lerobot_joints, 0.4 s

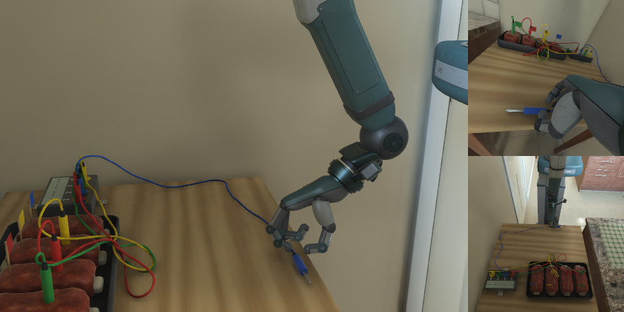R joints -3 69 139 -71 36, 398 49 15, 17 36 -92, 91 -42 0, 9, tips 18 30 106, 18 64 108, 6 43 75. Torso joints 810. Base. Camera 583 795 444, -10 -94 -32, -99 11 0
{"j1.pos": -2.9, "j2.pos": 69.0, "j3.pos": 139.2, "j4.pos": -71.0, "j5.pos": 35.8, "grip.pos": 9, "thumb_x.pos": 17.7, "thumb_y.pos": 30.1, "thumb_z.pos": 106.3, "index_x.pos": 17.9, "index_y.pos": 63.9, "index_z.pos": 107.8, "middle_x.pos": 6.1, "middle_y.pos": 43.4, "middle_z.pos": 74.6, "t1.pos": 810.3, "forward.pos": 0.0, "left.pos": 0.0, "turn_left.pos": 0.0}

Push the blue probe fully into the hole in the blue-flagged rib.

{"j1.pos": -4.2, "j2.pos": 71.6, "j3.pos": 137.0, "j4.pos": -71.4, "j5.pos": 36.1, "grip.pos": 10, "thumb_x.pos": 17.9, "thumb_y.pos": 30.4, "thumb_z.pos": 106.6, "index_x.pos": 17.2, "index_y.pos": 63.3, "index_z.pos": 107.4, "middle_x.pos": 6.1, "middle_y.pos": 44.2, "middle_z.pos": 75.4, "t1.pos": 810.4, "forward.pos": 0.1, "left.pos": 0.0, "turn_left.pos": 0.0}
